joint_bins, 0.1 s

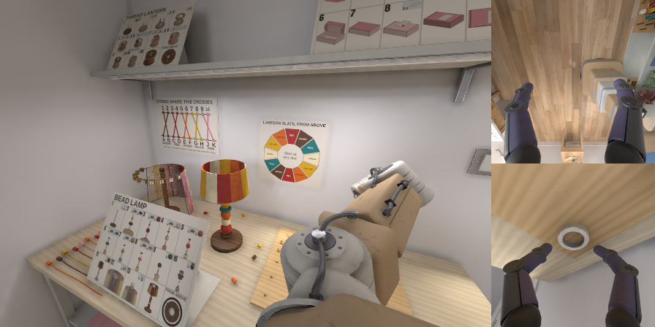R joints 76 122 -125 53 -49 14 82, -200 -797 49, -27 -21 -94, 64 -77 -1, 67, tips 0 -42 146, 0 41 147. L joints 139 27 -137 75 -83 45 -148, 435 362 296, 0 0 -100, 0 -100 0, 126, tips 0 75 146, 0 -74 147. Torso joints 482. Base. Head -69 19. Camera 54 -89 595, 34 -88 -33, -93 -36 0

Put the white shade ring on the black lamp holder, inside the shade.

132 127 123 126 130 128 128 136 128 128 128 128 128 128 128 128 128 128 128 128 128 255 128 128 128 128 128 128 128 128 128 128 128 128
